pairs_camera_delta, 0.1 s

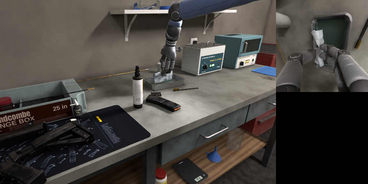R 169 -132 1145, -10 78 61, 31 61 -73, 0, tips 0 -16 176, 15 2 176, -15 1 178. Camera 419, -1 -92 -39

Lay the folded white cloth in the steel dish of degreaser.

position x=+4 y=+18 z=-1 rotation rx=+0.5 ry=+1.5 rz=+1.6 thumb thumb_x=+0 thumb_y=+2 thumb_z=-1 index index_x=+0 index_y=-1 index_z=-1 middle middle_x=+0 middle_y=-2 middle_z=-1
